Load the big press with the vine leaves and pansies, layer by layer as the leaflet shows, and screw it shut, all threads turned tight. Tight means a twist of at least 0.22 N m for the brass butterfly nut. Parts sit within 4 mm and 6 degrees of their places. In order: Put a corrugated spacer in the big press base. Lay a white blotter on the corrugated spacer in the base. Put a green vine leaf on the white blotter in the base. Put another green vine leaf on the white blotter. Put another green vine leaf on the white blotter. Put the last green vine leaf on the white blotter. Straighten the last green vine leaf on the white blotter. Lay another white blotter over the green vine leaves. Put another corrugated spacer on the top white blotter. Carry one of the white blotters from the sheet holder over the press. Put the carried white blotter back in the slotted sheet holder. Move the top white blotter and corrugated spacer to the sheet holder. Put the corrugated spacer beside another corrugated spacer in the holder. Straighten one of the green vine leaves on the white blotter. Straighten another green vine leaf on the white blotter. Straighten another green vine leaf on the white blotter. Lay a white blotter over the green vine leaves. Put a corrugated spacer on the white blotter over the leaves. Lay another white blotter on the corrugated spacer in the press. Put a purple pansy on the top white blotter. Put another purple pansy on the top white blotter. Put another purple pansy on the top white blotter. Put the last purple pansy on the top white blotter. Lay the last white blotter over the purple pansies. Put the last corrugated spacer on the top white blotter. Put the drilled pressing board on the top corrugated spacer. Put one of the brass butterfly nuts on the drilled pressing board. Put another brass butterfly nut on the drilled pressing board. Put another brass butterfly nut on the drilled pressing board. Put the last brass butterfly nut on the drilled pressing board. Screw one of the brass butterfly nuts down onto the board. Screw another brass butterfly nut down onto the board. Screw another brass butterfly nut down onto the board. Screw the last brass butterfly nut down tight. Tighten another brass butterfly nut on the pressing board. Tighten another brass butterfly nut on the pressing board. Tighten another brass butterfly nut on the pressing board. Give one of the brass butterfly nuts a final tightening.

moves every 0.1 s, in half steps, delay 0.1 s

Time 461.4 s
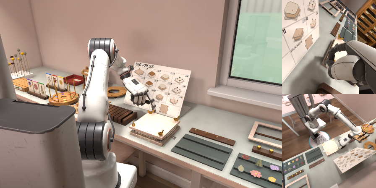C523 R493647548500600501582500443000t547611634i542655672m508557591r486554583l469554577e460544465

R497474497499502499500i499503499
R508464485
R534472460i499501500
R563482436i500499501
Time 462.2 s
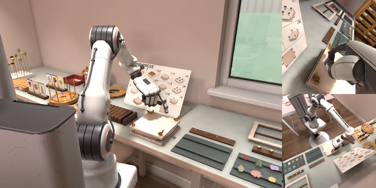C523 R512641529501600501582500443000t547611634i541656672m508557591r486554583l469554577e466532453

R567510429
R548520449
R525532474
R496530493
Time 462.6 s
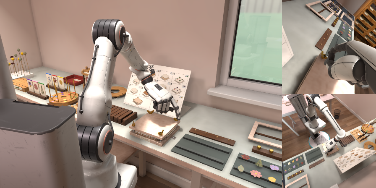C523 R525644516500600501582500443000t547611634i541656672m508557591r486554583l469554577e471526444

R467516500
R454502513
R461498531
R482500545
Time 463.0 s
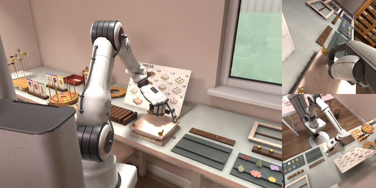C523 R518648518501600501582499443000t547611634i541658672m508557591r486554583l469554577e469527446

R507500548
R530500538i501497501
R548498519
R553498495
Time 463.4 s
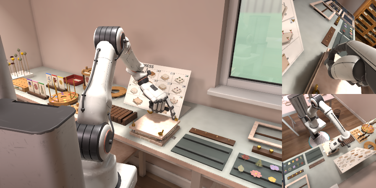C523 R521648527501600500581499442000t547611634i539653673m508557591r486554583l469554577e470532453

R542498469i502503499
R523498451i502505498
R498498445i501505498
R473498454i499505498
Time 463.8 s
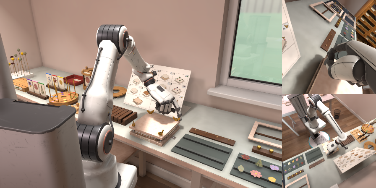C523 R528648521501600500582500443000t547611634i543654673m508557591r486554583l469554577e473531450

R454500474
R450500500i497501500
R457500524i498498501
R476500542i498497501
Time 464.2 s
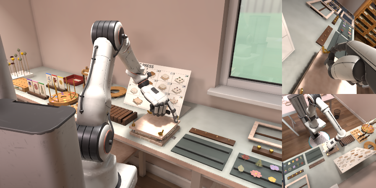C523 R519648518502600501582499443000t547611634i541661670m508557591r486554583l469554577e470527446

R503498550i499495502
R527498540i500495502
R545498521i502496502
R551498499
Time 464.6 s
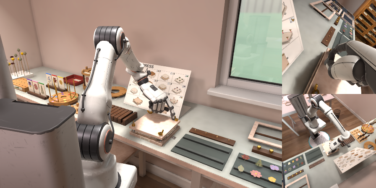C523 R519648526501600500581499442000t547611634i537656672m508557591r486554583l469554577e470532453

R548498472i504503499
R528498454i503504498
R502500443
R478500450i500505498
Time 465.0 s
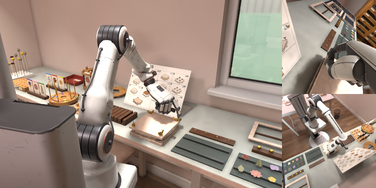C523 R528648522501600500582500443000t547611634i543652674m508557591r486554583l469554577e473531451

R457500466i499505498
R451500494i498503499
R454500521i497500500
R473500539i498498501
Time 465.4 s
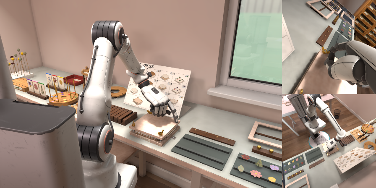C523 R519648517501600501582499443000t547611634i542660670m508557591r486554583l469554577e470527446

R498498548i499497502
R523498542i500496502
R543498528i502495502
R554500505i503497501
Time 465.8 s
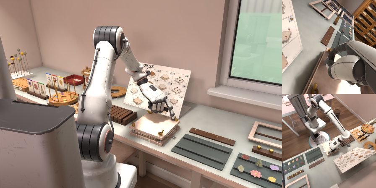C523 R520648526502600500581498442000t547611634i537656673m508557591r486554583l469554577e470532453

R550500475i504501500
R533500456i504504499
R509502442i503505498
R482500448i500504498
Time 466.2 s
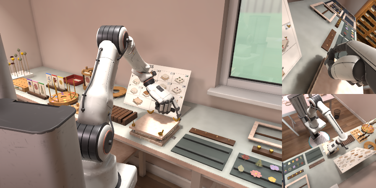C523 R528648522501600500582499443000t547611634i543652674m508557591r486554583l469554577e473532451

R462500462i499504498
R451500489i498503499
R453500517i497501500
R471500536i497498501
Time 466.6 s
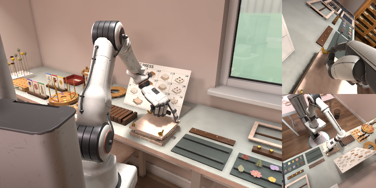C523 R520649517501600501582499443000t547611634i543660671m508557591r486554583l469554577e470527446

R494498547
R518498543i500495502
R540498531
R549496509i503497501
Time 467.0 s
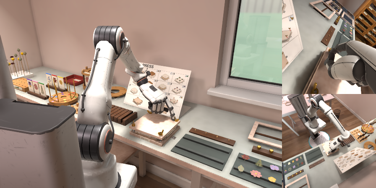C523 R518649525501600500581499442000t547611634i538657672m508557591r486554583l469554577e470532452

R547496486i504501500
R535496470i504504498
R521498464i504506498
R511500468
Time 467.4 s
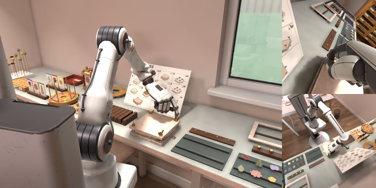C523 R527648525501600500582499443000t547611634i541644676m508557591r486554583l469554577e473532452

R506500478i500512497
Ri499511496
Ri499513496
Ri498514495
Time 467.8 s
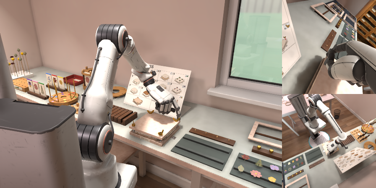C523 R527648522501600501583499444000t547611634i545646675m508557591r486554583l469554577e473530450

R503490492i498516494
R503474497i497516494
R490464493i495511495
R466468469i496501500
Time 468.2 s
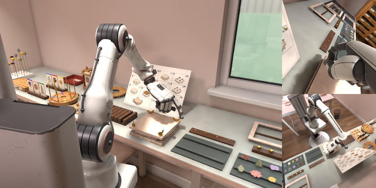C523 R528644522501600501582499443000t547611634i543663669m508557591r486554583l469554577e473530449

R440478444i499493503
R422488428i500491504
R412496418
R411502416i500497501
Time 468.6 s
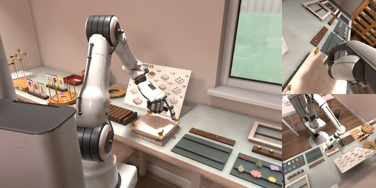C523 R514641510502600501582499443000t547611634i540658672m508557591r486554583l469554577e467522439

R418506421
R429512433
R449522452
R477534475
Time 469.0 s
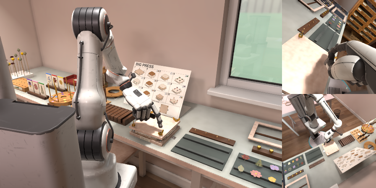C523 R499642496502600502582499443000t547611634i540656672m508557591r486554583l469554577e460516427

R504532493
R534518501
R547504492
R542498472
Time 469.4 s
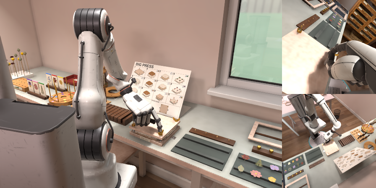C523 R500648493501600501582499443000t547611634i540654673m508557591r486554583l469554577e461516429

R524498453
R499500446i500504499
R473500454
R454500474i499503499
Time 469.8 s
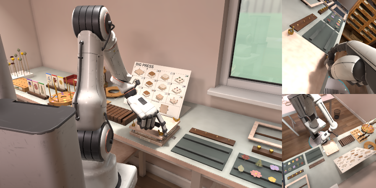C523 R503648484501600501582500443000t547611634i542656672m508557591r486554583l469554577e462514423

R449500501
R459500530i499499501
R480500546i499496502
R505500553
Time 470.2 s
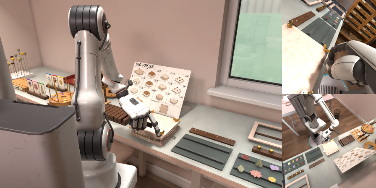C523 R494648486502600501582499443000t547611634i540661671m508557591r486554583l469554577e459514423

R530498541
R550498521i503496501
R554502496i507499500
R545502466i505504499
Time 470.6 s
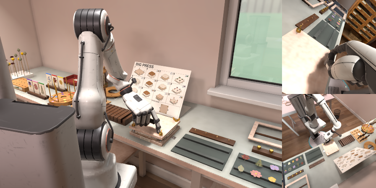C523 R500648493501600500581499442000t547611634i537649675m508557591r486554583l469554577e461517429

R523500448i505506498
R495500445i502506498
R470500457i500506498
R453500479i499505498
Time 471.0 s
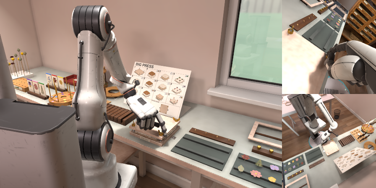C523 R503648485501600501582500443000t547611634i545654673m508557591r486554583l469554577e462514423

R450500505i497502499
R462500533i497500500
R487500548i497497501
R514500550i498495502
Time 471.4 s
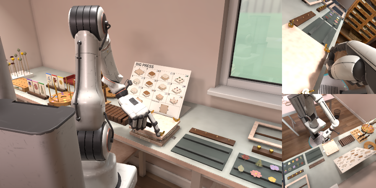C523 R494648487502600501582499443000t547611634i541661670m508557591r486554583l469554577e459514423

R537500537i501495502
R553500519i506495502
R555502492i509501500
R542502460i506505498
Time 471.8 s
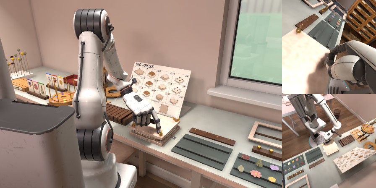C523 R500648493502600500581498442000t547611634i538649675m508557591r486554583l469554577e461517430

R517502445i503506498
R489502444i501507497
R465500459i499507497
R451500486i498504498
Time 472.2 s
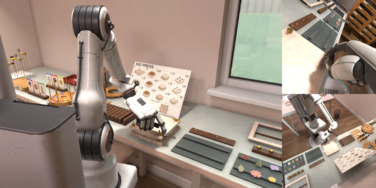C523 R502649484501600501582500443000t547611634i544657672m508557591r486554583l469554577e461514423

R454500513i497501500
R469500537i498500500
R493500548
R520500547i500497501
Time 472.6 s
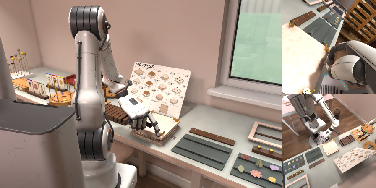C523 R494649487502600501582499442000t547611634i540662669m508557591r486554583l469554577e459515424

R541500535i502498501
R556500513i508498502
R557502491i514498502
R548506469i519504500
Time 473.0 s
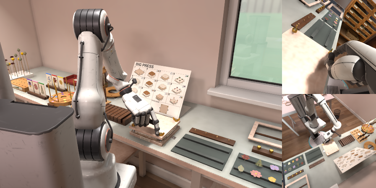C523 R499648491503600499578497438000t547611634i525646675m508557591r486554583l469554577e461517430

R528510457i521513497
R501512458i520520494
R480512470i515527492
R466512493i515527491
